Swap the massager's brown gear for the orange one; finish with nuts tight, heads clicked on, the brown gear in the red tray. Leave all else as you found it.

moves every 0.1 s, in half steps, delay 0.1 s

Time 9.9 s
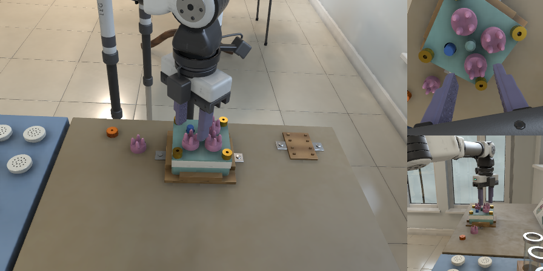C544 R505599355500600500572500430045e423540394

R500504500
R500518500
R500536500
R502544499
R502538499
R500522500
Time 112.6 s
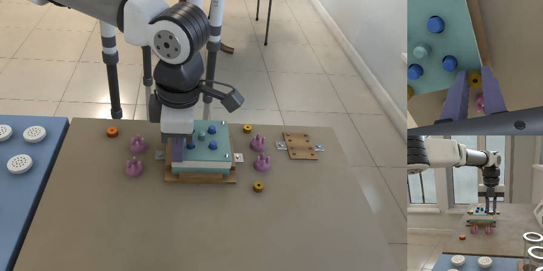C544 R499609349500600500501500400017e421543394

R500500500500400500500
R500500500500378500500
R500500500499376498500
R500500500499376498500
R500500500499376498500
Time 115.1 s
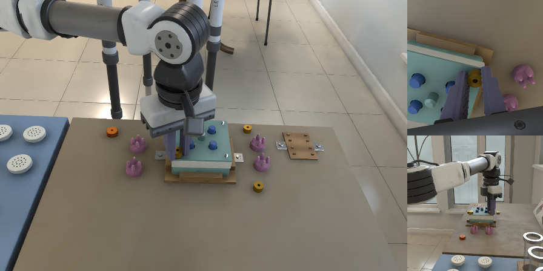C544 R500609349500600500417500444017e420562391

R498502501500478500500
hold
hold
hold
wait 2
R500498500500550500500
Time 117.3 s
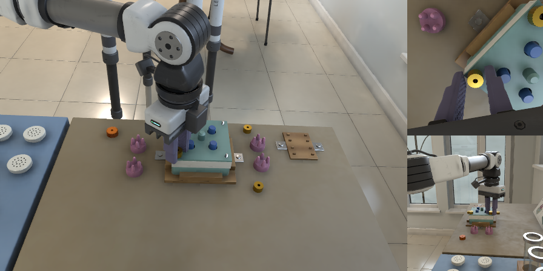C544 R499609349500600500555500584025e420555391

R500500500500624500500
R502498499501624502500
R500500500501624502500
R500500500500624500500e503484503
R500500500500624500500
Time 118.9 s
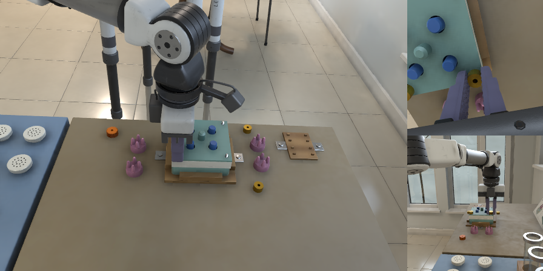C544 R499609349500600500501500400016e421543394

hold
hold
R500500500500450500500
R500500500500402500500
R500500500499378498500
R500500500499376498500
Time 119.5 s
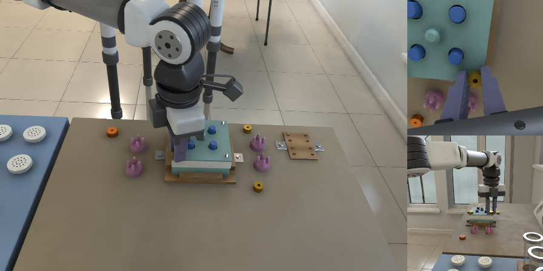C544 R499609349500600500544500410016e421545393

R500500500499376498500
R500500500499376498500
R500500500499376498500
R500500500499376498500
R500500500499376498500
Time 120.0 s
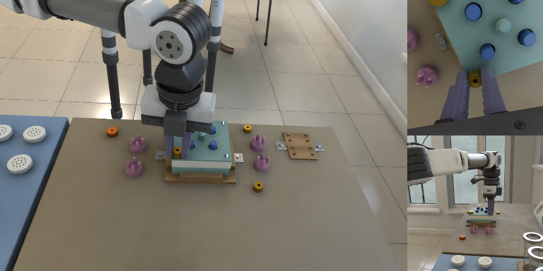C544 R499609349499600500600501500016e420550392

R500500500499374498500
R500500500500376497500
R500500500500376497500
R500500500500376497500
R500500500499376498500
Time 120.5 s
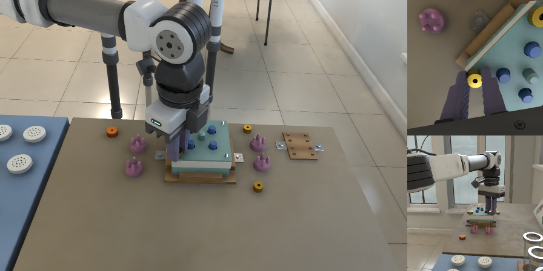C544 R499609349499600500545500590016e420554392

R500500500499376498500
R500500500499376498500
R500500500499374498500
R500500500500374497500
R500500500499376498500
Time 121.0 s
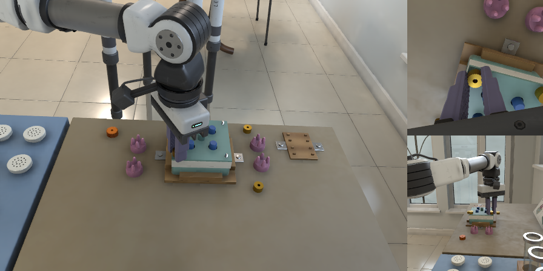C544 R499609349500600500439500579016e420558391

R500500500499376498500
R500500500500376500500e499520498
R500500500500376500500
R500500500499376498500
R500500500499382498510
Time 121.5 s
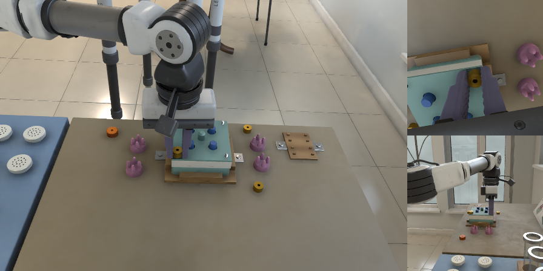C544 R500609349500600500402500481016e420561391

R500500500499414498508
R500500500500450500500
R498500501500478500500
hold
R500500500
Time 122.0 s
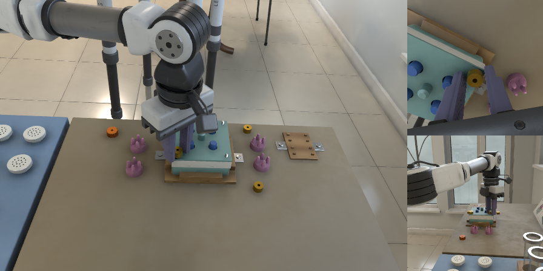C544 R499609349500600500426500432024e420562390

hold
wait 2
R500500500500550500500
R500500500500598500500
R500500500500622500500
R500500500503624500500
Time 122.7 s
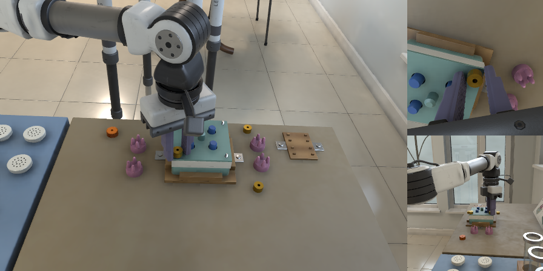C544 R499609349500600500408500460024e420561391

R500500500503624500500e498498501
R500500500501624502500
R500500500500624500500
R500500500500624500500
R500500500501624502500
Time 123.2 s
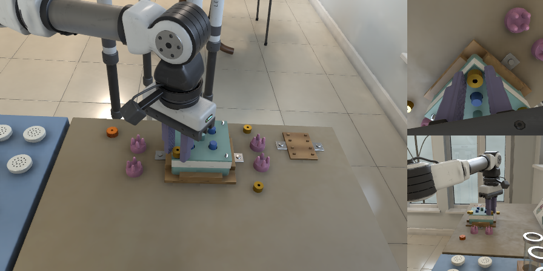C544 R500609349500600500424500564024e420559391

R500500500501624502500
R500500500500624500500
R500500500500624500500e497492503
R500500500501624502500
R502500499501624502500
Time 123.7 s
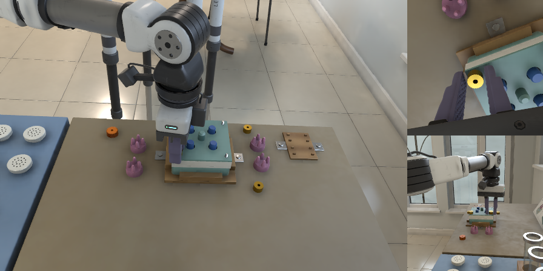C544 R499609349500600500524500597024e419556391

R500498500500624500500
R500498500500624500500
R500500500501624502500
R502500499501624502500e500488503
R500500500500624500500
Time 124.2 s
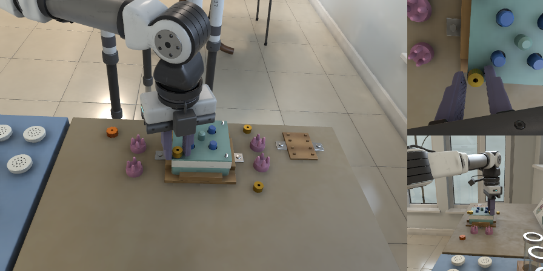C544 R499609349500600500598500522024e420551392

R500500500500624500500
R500500500500624500500
R501500502503624500500
R500500500503624500500
R500498500500618500487
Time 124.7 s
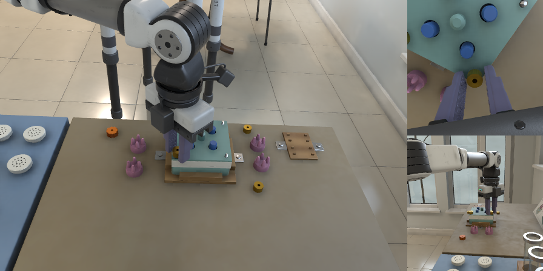C544 R499609349500600500563500422024e420547393

R500500500500586500500
R500500500500550500500
R500500500501522502500
hold
hold
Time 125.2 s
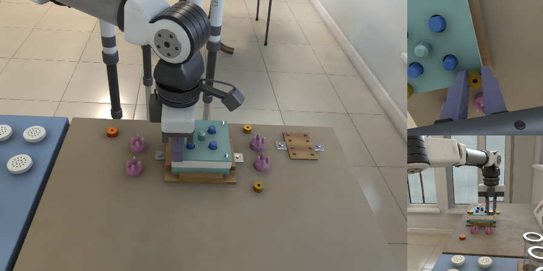C544 R499609349500600500502500400017e421542394

hold
hold
R500500500499450498500e495518497
R500500500499402498500
R500500500499378498500
R500500500500376500500
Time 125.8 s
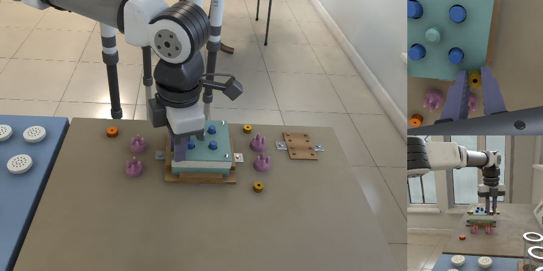C544 R499609349500600500545500410016e420545393

R500500500500376500500
R500500500499376498500
R500500500499376498500
R500500500499376498500
R500500500499376498500
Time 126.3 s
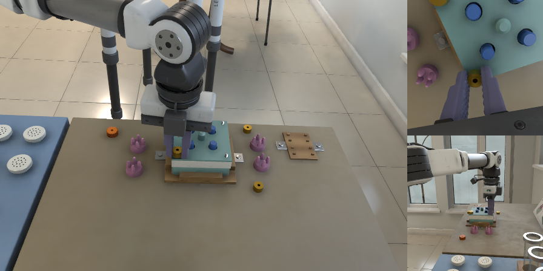C544 R499609349500600500600500500016e420550392

R500500500499376498500
R500500500499376498500
R500500500499374498500
R500500500499376498500
R500500500499376498500
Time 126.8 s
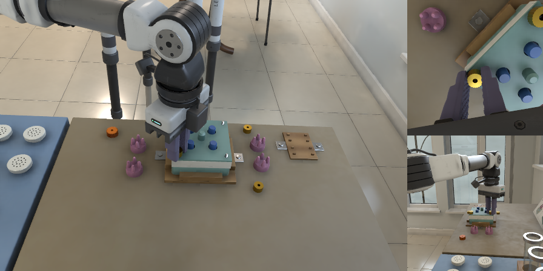C544 R499609349500600500544500590016e420555392

R500500500499376498500e502522496
R500500500500376500500
R500500500500376500500
R500500500499376498500
R500500500499376498500
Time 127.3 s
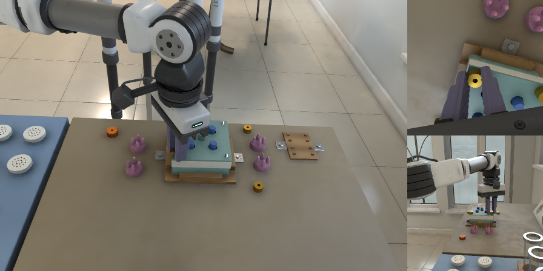C544 R499609349499600500439500579016e420559391

R500500500499376498500
R500500500499376498500
R500500500499376498500
R500500500500376500500
R500500500500382500510
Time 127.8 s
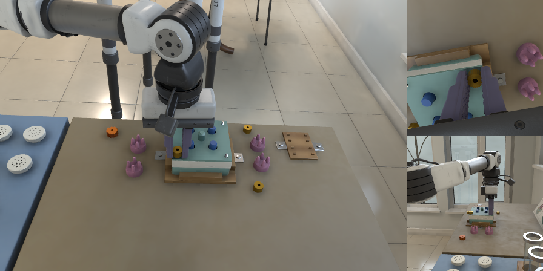C544 R500608349500600500402500481016e420561391

R500500500500412500508
R500500500500448500500
R500500500500478500500
hold
hold
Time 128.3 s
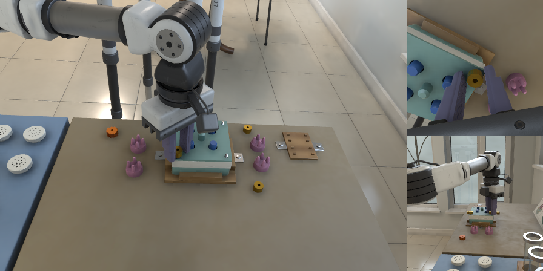C544 R500608349500600500427500432024e420562390

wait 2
R500500500502550499500
R500500500502600499500e500498500
R498500501500622500500
R500500500501622502500
R500500500501624502500
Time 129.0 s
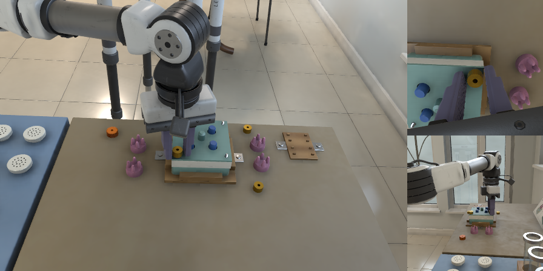C544 R500609349500600500402500481024e420561391

R500500500501624502500e498496501
R500500500500624500500
R500500500500624500500
R500500500501626502500
R500500500501626502500
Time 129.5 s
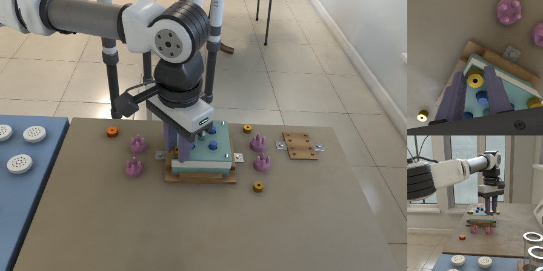C544 R500609349500600500439500579024e420559391

R500500500500624500500
R500500500500624500500e497492503
R500500500500624500500
R500500500501624502500
R500500500501624502500
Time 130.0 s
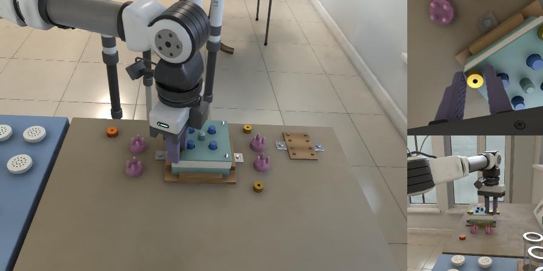C544 R499609349500600500545500589024e419556391

R500498500500624500500
R500500500500624500500
R500500500500624500500
R502500499502624499500e501488502
R500500500503624500500
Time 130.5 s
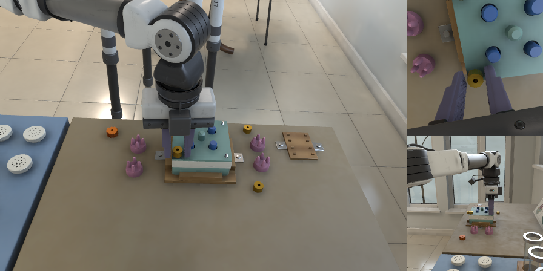C544 R499609349500600500600500500024e420551392

R500500500501624502500
R500500500501624502500
R500500500500624500500
R500498500500618500487
R500498500501586502500e503488503
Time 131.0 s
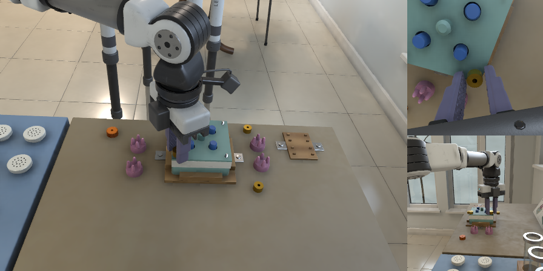C544 R499609349500600500544500410024e420546393

R503500500500550500500
R500502500502522499500
R500500500
hold
hold
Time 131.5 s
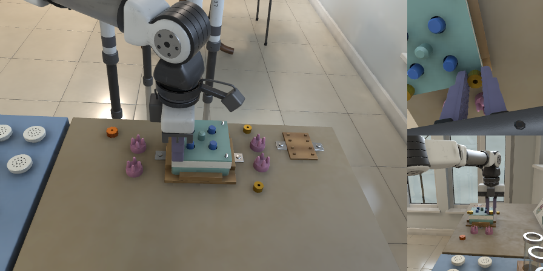C544 R500609349500600500501500400017e421544394

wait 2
R499498498498450501500
R499498498498402501500
R499498498499378498500
R499500498499376498500
R499500498499374498500
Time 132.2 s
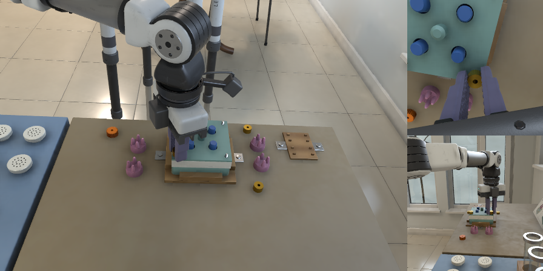C544 R500609349500600500554500416016e420547393

R499500498497374500500
R499500498497376500500
R499500498499376498500
R499500498499376498500
R500500497499376498500
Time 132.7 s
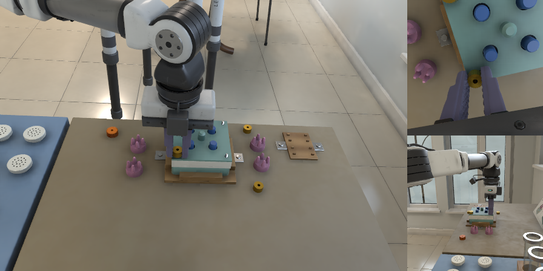C544 R499609349499600501599500511016e420552392

R502500499499376498500
R502500499499376498500
R500500500500376497500
R500500500500376497500
R500500500500376497500
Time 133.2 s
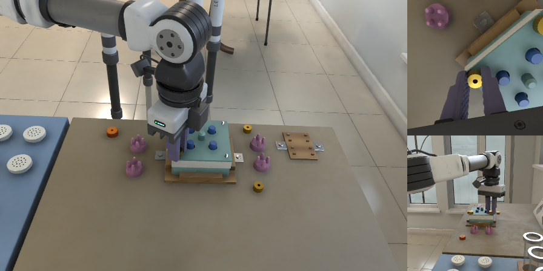C544 R499609349499600500534500594016e420555391

R500500500499374498500
R500500500499374498500e500520497
R500500500499376498500
R500500500499376498500
R500500500499376498500
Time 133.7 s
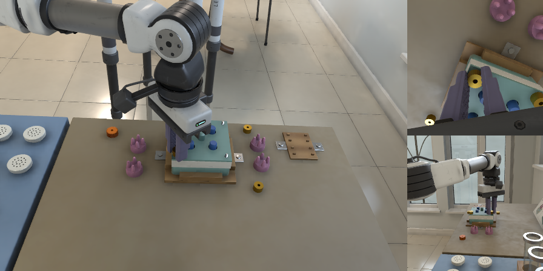C544 R499608349500600500431500572016e420559391

R500500500500376500500
R500500500500376500500
R500500500500376500500
R500500500500382500500
R500500500500414500500
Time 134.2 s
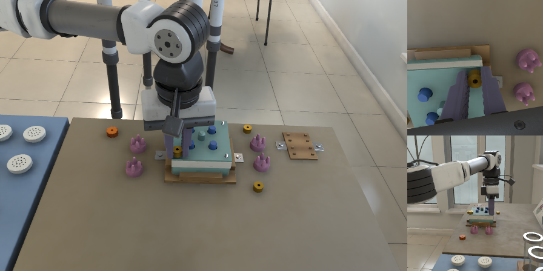C544 R500608349500600500405500470016e420562391

R500500500500450500500
R498498501499478498500
R498494501
R498492501
R500490500
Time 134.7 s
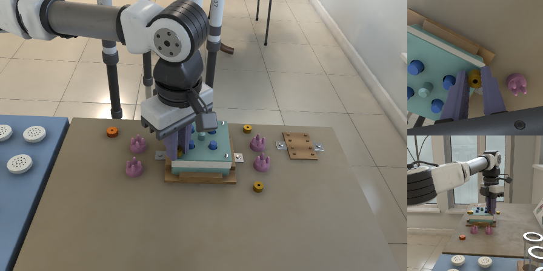C544 R500608349501600500427500432016e419562391

hold
hold
hold
R500494500
R497486500500504500500
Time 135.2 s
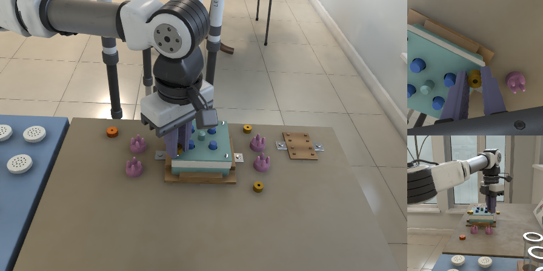C544 R500607349501600500426500432016e420561391

R490476495501524502500
R481470487501552502500
R469478476500580500500
R458492470500598500500e484494509
R452500465501606502500e484498509
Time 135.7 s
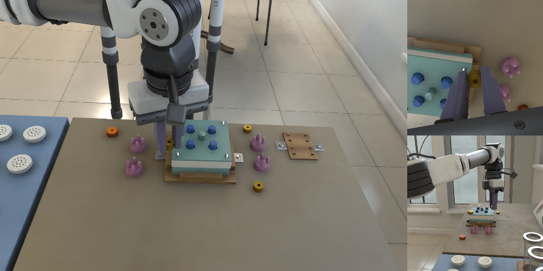C544 R495601345500600500405500469016e419558392

R453504466501608502500e484498509
R458508470500608500500
R465518474500610500500
R472528479500610500500
R481536484501608502500
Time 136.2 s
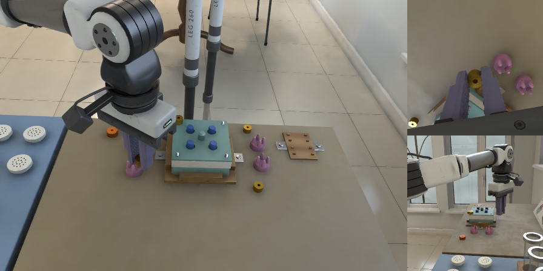C544 R484604338500600500421500562016e414557394

R491546492501608502500
R496554495500610500500
R497558500500608500500e494528500
R498556501500600500500
R500546500500568500500
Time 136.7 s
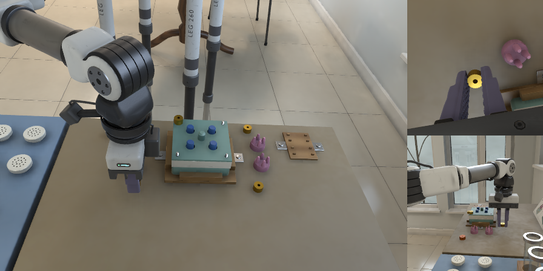C544 R482615336500600500497500600016e413561394

R500532500500536500500
R500516500
hold
hold
R500502500500500500511
hold
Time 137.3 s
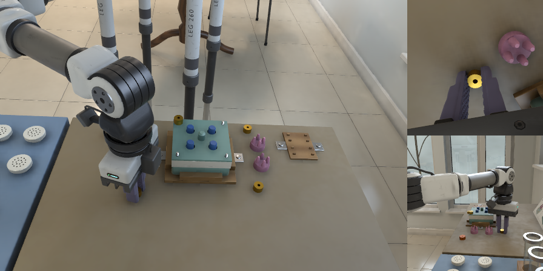C544 R482623336500600500529500596016e412565394

hold
hold
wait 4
R499486498
R499468498500508500500
R500444500501544502500
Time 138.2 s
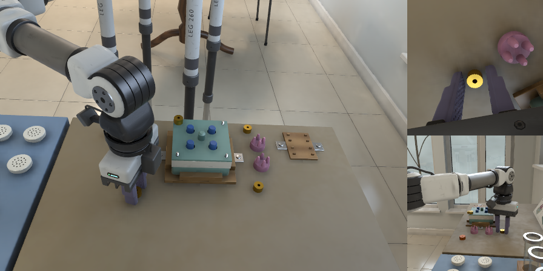C544 R482622336500600500530500596027e412564394

R501430502501582502500
R505430509501604502500
R511440519500608500500
R518460537502608499500
R526476552502608499500
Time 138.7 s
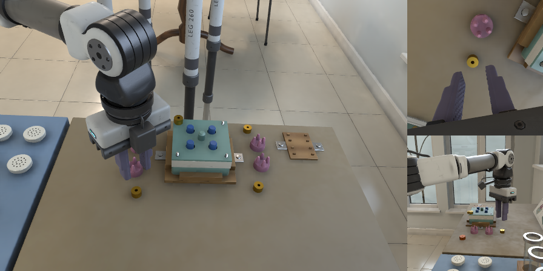C544 R483606338500600500583500555027e413554395

R532488565501610502500e492480509
R534492571501610502500e495476510
R535496572503610500500e498470510
R535496572503610500500e501464510
R535496572503610500500e505462509
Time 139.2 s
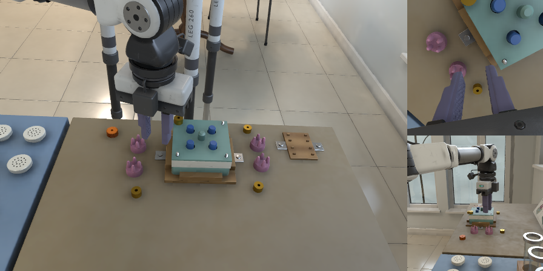C544 R491603354500600500593500462027e411547398

R534496571501606502500e505464509
R529496559500590500500
R522498544502568499500
R511500525502538499500
hold
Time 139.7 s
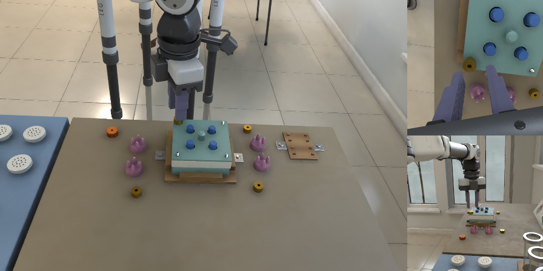C544 R498602370500600500534500406027e413538400

R500500500
hold
hold
hold
R500516500
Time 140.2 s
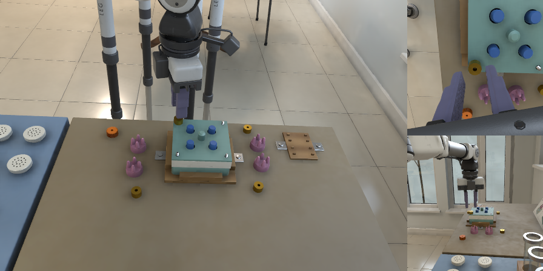C544 R499602371500600500528500404027e413538400

R500532500
R500538500
R500532500
R500520500
hold
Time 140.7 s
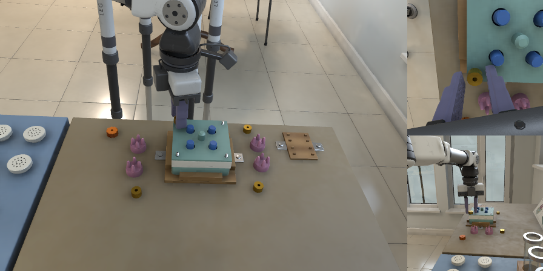C544 R499609372500600500528500404027e413540399

hold
R500500500500500500484
hold
hold
hold
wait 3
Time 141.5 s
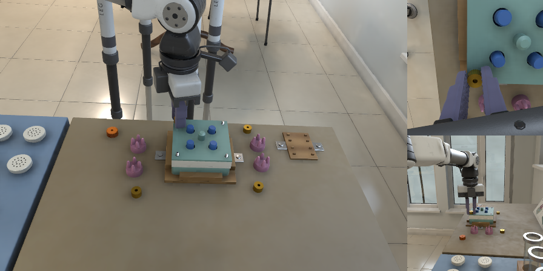C544 R499609372500600500528500404017e413541399

hold
R500500500500452500500
R500500500500404500500
R500500500500380500500
R499500498499376498500
R499500498499376498500
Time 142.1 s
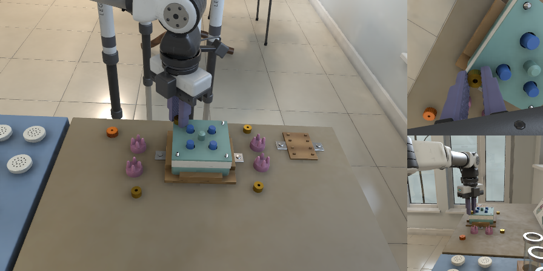C544 R499609372500600500581501441016e412544398

R499500498499378498500e496536493
R502500499499378498500
R502500499499378498500
R502500499499376498500
R499500498499376498500
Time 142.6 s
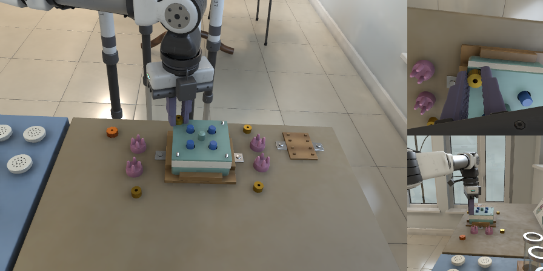C544 R499609372499600501589501545016e412552396

R499500498499376496500
R500500500500378497500
R502500499499378498500
R502500499499378498500
R500500500499376498500
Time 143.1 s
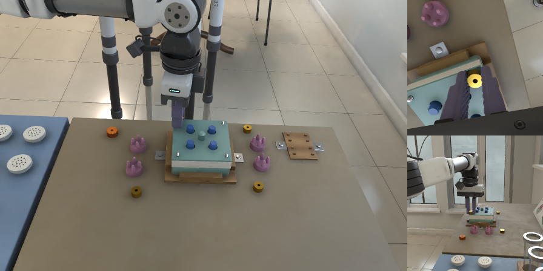C544 R499609371499600500500500600016e412557395

R500500500499376498500e500526497
R500500500499378498500
R500500500500378500500
R500500500500376500500
R500500500499376498500
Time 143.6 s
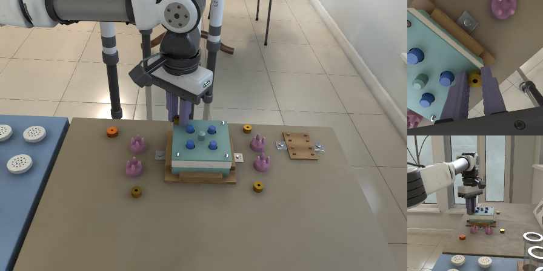C544 R499609371500600500411500546016e412562395

R500500500499378498500
R500500500499378498500e497490503
R500500500500378500500e497482503
R500500500500384500510
R500500500500414500508
